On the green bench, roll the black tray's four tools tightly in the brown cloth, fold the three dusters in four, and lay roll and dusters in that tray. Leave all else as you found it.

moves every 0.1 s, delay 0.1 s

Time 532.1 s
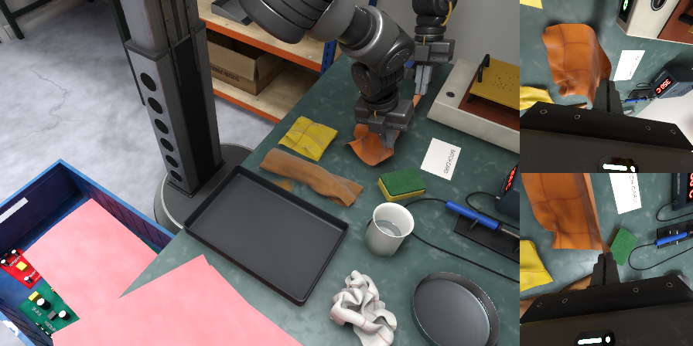C552 R573651395536593499578469445002e507548366 L602648436505590457578469445002e594548516

R503484497499500499500e503487493 L504484500500500498500e506487503
R503486498499500499500e501490494 L505485500500500498500
R503487497499500498500e501492495 L505487500500500498500
R503489497499500498500 L505489499500500498500
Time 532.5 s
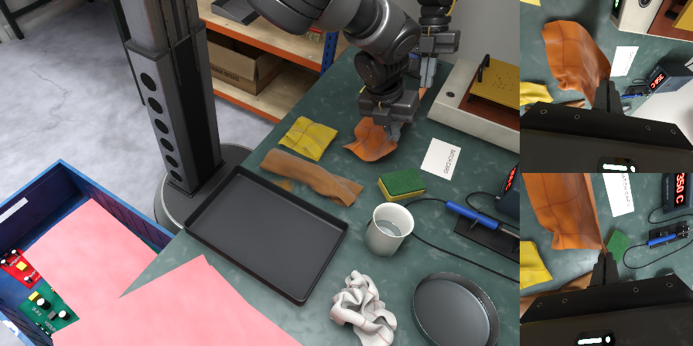C552 R575645394538593498577467446002e508544364 L604642435507590456577467446002e596545517

R504491497 L504491499
R504492497499501499500 L505492499499500498500
R505492497498501498500 L507492499
R505493497 L507493499499500498500
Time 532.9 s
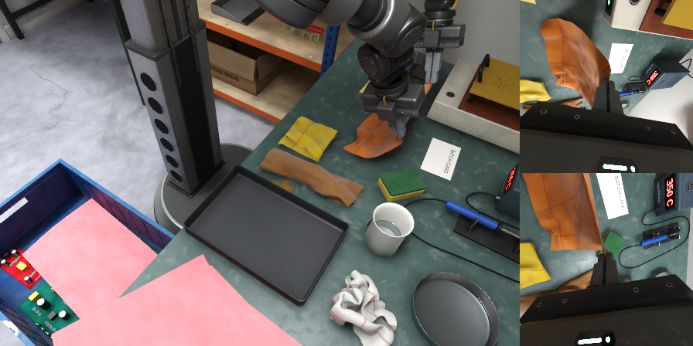C552 R577641393540592497576465446002e509541363 L606639435509589455577465446002e597542519

R505495496499500499500 L507494498
R504496496499500499500 L506496498500501498500
R503498497 L504497499
L502499500
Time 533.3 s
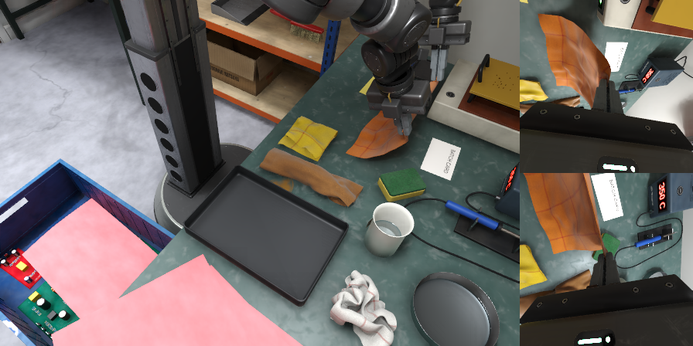C552 R578639392541591496576463446002e509540363 L608637434510588454576463446002e597541519

hold
hold
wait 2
R499507499500500499500 L501507500
R500513498 L502514500500500499500
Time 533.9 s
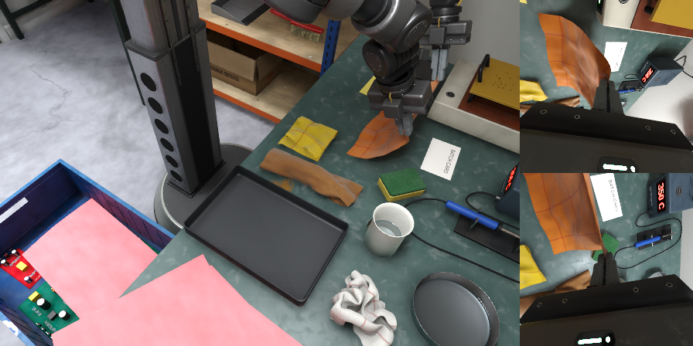C552 R579639392541591496576463446002e509541363 L608637434510588454576463446002e597542518

R500516498499500499500 L501517501
R500516498 L502516501500500498500
R500516499499500499500 L501516501
R499515499 L500516500
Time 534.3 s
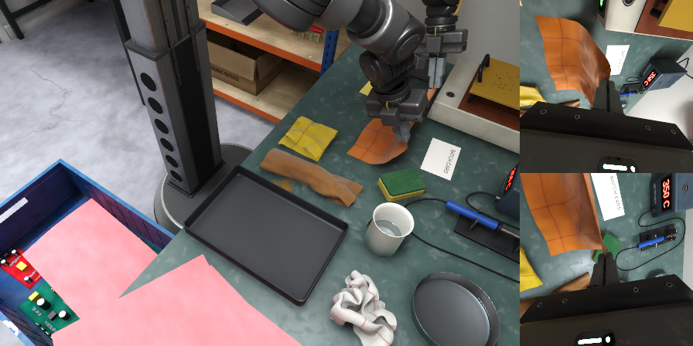C552 R579646392542591495576462447002e509546367 L608644434511588453575462446002e595547517

R497514500 L498515502500500499500
R495514502499500499500 L497515504
R492514504 L494515507500500498500
R490513506e497508502 L491514509
